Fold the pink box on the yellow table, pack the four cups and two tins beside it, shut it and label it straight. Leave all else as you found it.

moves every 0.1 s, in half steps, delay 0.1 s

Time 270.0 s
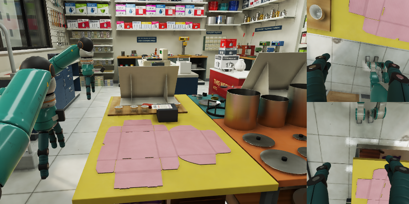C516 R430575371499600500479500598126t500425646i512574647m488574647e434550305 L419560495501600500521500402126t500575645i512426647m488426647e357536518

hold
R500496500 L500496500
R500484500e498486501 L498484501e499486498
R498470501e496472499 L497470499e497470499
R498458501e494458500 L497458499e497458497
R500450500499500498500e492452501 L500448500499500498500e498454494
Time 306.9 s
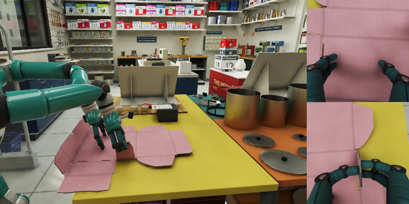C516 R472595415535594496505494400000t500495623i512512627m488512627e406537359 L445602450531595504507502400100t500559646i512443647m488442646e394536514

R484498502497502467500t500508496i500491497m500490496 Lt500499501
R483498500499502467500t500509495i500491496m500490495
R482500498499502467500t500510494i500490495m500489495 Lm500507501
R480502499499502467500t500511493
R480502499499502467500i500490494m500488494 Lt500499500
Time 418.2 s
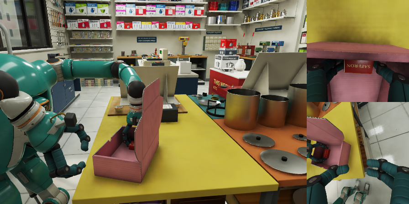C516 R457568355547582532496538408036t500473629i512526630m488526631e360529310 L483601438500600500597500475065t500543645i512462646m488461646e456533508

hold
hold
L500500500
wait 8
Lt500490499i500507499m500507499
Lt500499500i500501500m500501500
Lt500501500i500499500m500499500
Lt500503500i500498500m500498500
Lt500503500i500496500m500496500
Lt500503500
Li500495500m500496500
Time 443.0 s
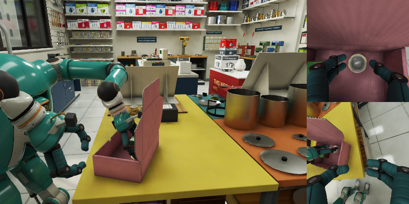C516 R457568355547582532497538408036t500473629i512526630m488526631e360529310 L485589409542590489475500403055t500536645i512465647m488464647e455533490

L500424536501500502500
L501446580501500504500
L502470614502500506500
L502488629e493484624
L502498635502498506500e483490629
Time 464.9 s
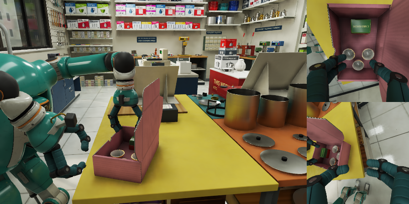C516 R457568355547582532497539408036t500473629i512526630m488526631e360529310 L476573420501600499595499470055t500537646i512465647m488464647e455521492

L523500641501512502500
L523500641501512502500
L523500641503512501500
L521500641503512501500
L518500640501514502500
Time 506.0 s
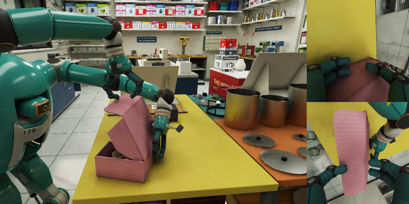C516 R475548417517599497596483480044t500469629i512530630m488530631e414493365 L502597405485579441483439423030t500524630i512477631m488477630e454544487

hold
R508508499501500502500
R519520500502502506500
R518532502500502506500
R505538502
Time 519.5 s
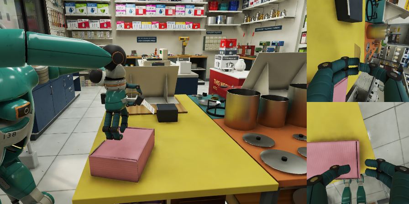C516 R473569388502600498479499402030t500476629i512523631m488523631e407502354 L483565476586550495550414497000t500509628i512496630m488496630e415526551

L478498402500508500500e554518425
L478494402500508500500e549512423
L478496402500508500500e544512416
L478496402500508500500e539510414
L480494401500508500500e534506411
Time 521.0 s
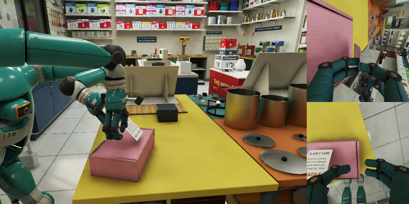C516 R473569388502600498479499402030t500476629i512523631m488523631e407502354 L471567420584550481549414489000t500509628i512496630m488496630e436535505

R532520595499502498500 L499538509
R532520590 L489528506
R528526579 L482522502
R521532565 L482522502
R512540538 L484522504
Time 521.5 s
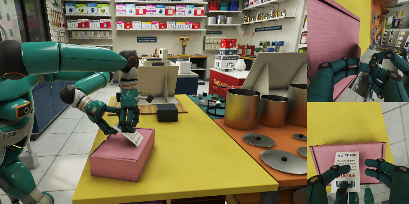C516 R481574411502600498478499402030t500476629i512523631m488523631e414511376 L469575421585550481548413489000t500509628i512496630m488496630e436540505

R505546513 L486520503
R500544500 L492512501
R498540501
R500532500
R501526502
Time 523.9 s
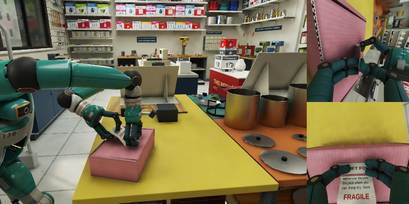C516 R483590416503600498478499402030t500476630i512523631m488523630e416520381 L467579422585550481548413489000t500509629i512495631m488496630e435543505

L500500500t500503500i500496500m500495500
Lt500508500i500490500m500489500
Lt500506500i500488499m500487500
Li500488499m500487500
Lt500502500i500491499m500490500
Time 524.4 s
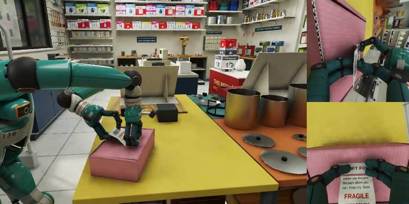C516 R483590416503600498478499402030t500476630i512523631m488523630e416520381 L467579422585550481548413489015t500517629i512484630m488485630e435543505

Li500494500
Ri500501500 Lm500496501
Li500497501m500498501
Li500498501m500500501
Rt500499500 Li500499502m500501502
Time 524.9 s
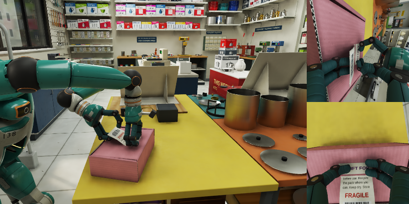C516 R483590416503600498478499402030t500476630i512523631m488523630e416520381 L467579422585550481548413489022t500518629i512480629m488479630e435542505

Li500500502
Lm500502501
Li500500501m500502500
Li500501501m500503500
L500504500m500502499
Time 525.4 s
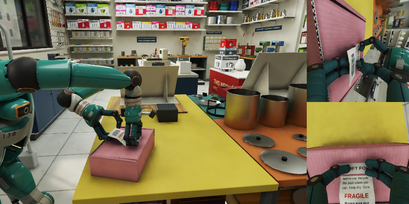C516 R483590416503600498478499402030t500476629i512523630m488523630e416520381 L466579422585550481549413489020t500518629i512481631m488481631e435542505

L487502500m500502499e501494497
L475502501e504482492
Rm500503502 L465500502499502503500i500500499e503472490
L458500507500500506500e504466492
L445500520503500514500e501464497
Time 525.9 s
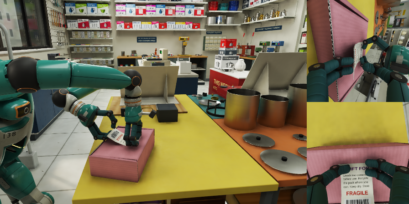C516 R483590416503600498478499402030t500476629i512523630m488523630e416520381 L460579423584551480550414489018t500518629i512483631m488483630e436539504

L434506528506500521500e500478506
Ri500500501 L446528526506500521500e499504509
L466554518505500520500e498526507
L477570513504498518500e499534504
Ri500499500 L486568507503500514500
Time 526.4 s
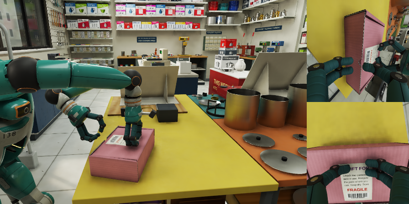C516 R483590416503600498478499402030t500476629i512523631m488523630e416520382 L446588429574566483564424485018t500518629i512483631m488483630e436537505

L505546502501500508500
L521526499
L518510498
Rt500501500
Lt500500501
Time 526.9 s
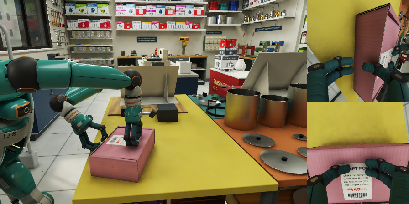C516 R483590416503600498478499402030t500476629i512523630m488523630e416520381 L448597429570569484567428485018t500518629i512483631m488483630e435542506

L502502499
R500508500 Lt500501501
L502502499501500502500t500501501
Rm500503503
R492508501i500501500
R484508504t500499500
R476508504
R470506506
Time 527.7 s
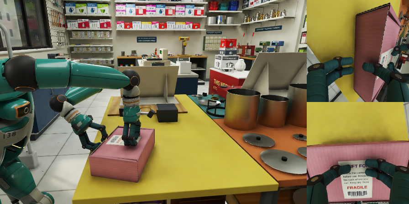C516 R481590416503600498478499402030t500476629i512523630m488523630e416519380 L448597429570569484568428485018t500518629i512483631m488483630e435542506

R465506508m500504503
R462506507
R462506507
R462506507
R462506507
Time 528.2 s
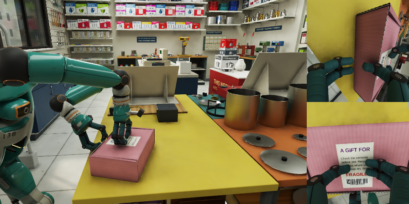C516 R471590419503600498478499402031t500476629i512523630m488524631e415513373 L448597429570569484568428485018t500518629i512483631m488483630e435543506

R462506507m500502502 Lt500501501
R466506506
R470506504
R476506504
R482506502m500501501
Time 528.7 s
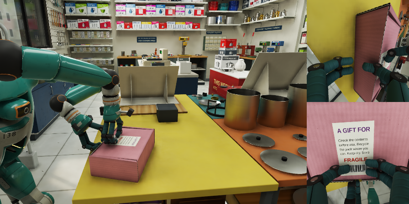C516 R462590421503600498478499402031t500475629i512523630m488524631e413509369 L448597429570569484568428485018t500518630i512483631m488483630e435543506

R490506501
hold
hold
R509492497 L499492526t500505500i500496499m500496500
R525480493m500501501 L498482554t500514500i500489500m500489500
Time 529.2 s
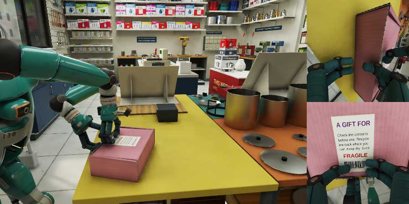C516 R461590421503600498478499402031t500475629i512523630m488524631e413508368 L448597430570569484568428485019t500518630i512482631m488483630e435543506

R554480489m500500499 L508466569502500506500t500511500i500490500
R575490484m500499499 L518452574501500510500t500507500e477442591
R582498481 L525446576502500512500t500501500e467432592
R581500482 L529444577502500512500e456434596
R559506487 L530442578502500512500e446436592
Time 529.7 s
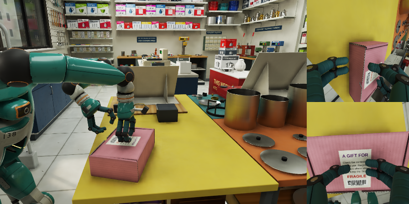C516 R478587417502600498478499402031t500475629i512523630m488524631e415514375 L452585449565574485573433484040t500530630i512472631m488472631e430531528

R536512494 L531440580503500514500
R518518496 L533440580505500513500
R509518497 L531442576504500511500
R504512499 L519464546501500508500
L506488517
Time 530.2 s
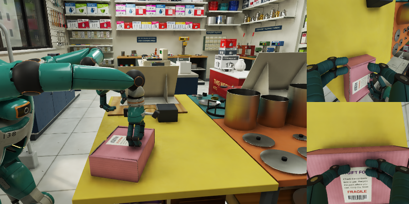C516 R485590415503600498478499402031t500475629i512523630m488523630e417522384 L460569470557581487579442482040t500529630i512472631m488472631e414516550

Rt500501500m500500501 L503500501
hold
Ri500499500
hold
L502502499
Rt500500501 L503502501
L503502501
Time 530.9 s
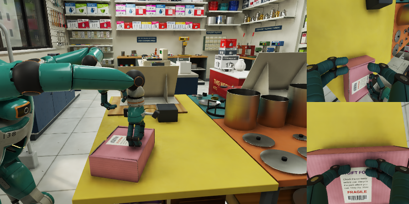C516 R485590415503600498478499402030t500476629i512523630m488523630e417523385 L460569471556582487580443482040t500529630i512472631m488472631e412515552

Rm500500502
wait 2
R499474498t500491501i500508500m500509501
R494446494t500487502i500510501m500512502
R474440475t500490501i500508500m500509500
R451454458t500496500m500504499
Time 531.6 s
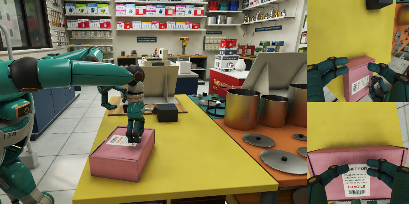C516 R485584414503600498478499402041t500470631i512528631m488529632e416519383 L461569471556582487580443482040t500529630i512472631m488472631e412516552

R440460445t500501499m500500499
R434462441i500501500
R429462438t500501499e457446405
R429462438e450452414
R428462436e444460416
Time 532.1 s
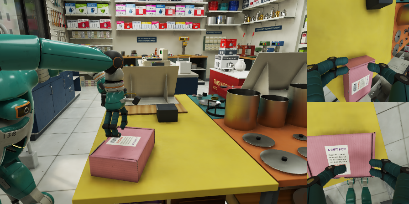C516 R468572400504600498478499402048t500467630i512532631m488532631e408503356 L460569471556582487580443482040t500529630i512472631m488472631e412515552

R428468436e443468423
R430462436
R430460436
R447474453
R476488481500500500500
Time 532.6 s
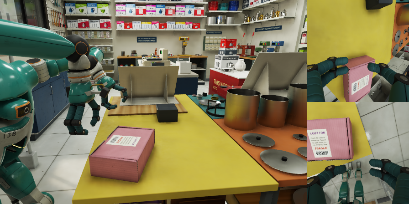C516 R449562383503600499478499402048t500467630i512532631m488532631e391493335 L460569471556582487580443482040t500529630i512472631m488472631e412515552

hold
hold
R502500499
hold
hold
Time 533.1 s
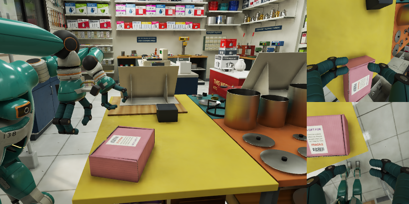C516 R446560380504600499478499402048t500467630i512532631m488532631e388493332 L460569471556582487580443482040t500529630i512472631m488472631e412515552

R502500499
hold
hold
hold
hold
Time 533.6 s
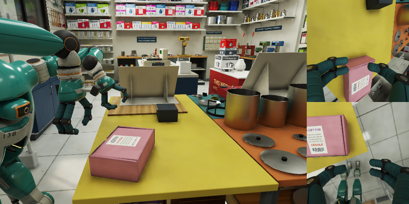C516 R446560380503600499478499402048t500467630i512532631m488532631e388493332 L460569471556582487580443482040t500529630i512472631m488472631e412515552

hold
hold
hold
hold
hold
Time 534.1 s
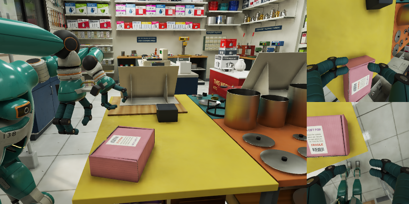C516 R446560380503600499478499402048t500467630i512532631m488532631e388493332 L460569471556582487580443482040t500529630i512472631m488472631e412515552

done
